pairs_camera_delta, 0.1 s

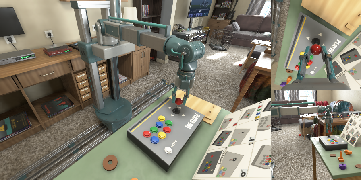R 204 47 607, 0 82 57, 97 14 -19, 33. Base. Camera 513, 1 -82 -57

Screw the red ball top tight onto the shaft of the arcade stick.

position x=+0 y=+10 z=+5 grip=-13 | base forward=+0 left=+0 turn_left=+0.0
